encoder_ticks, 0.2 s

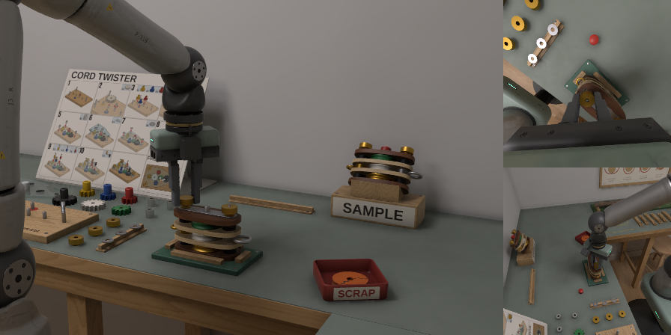R joints 2 0 -10 119 0 61 119, 402 -80 105, 0 0 -100, 74 -67 0, 25. Torso joints 362. Camera -512 -651 435, 87 42 -25, 44 -90 1
2075,2050,1933,3405,2049,2738,3406,25,362

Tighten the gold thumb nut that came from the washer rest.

2076,2047,1932,3408,2052,2734,3470,0,362
